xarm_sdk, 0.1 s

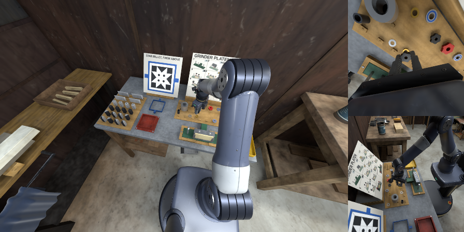R 540 120 68, 0 0 -100, 84 -55 0, 26. Base. Camera 13 170 703, 57 13 -81, 22 -97 0
arm.set_servo_cartesian([540.0, 120.3, 67.9, 180.0, -0.3, 56.9])
arm.set_gripper_position(204)
base.move(0.0, 0.0, 0.0)

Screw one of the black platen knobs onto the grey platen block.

arm.set_servo_cartesian([496.3, 113.8, 89.2, 180.4, 0.1, 76.4])
arm.set_gripper_position(143)
base.move(0.1, 0.0, 0.0)
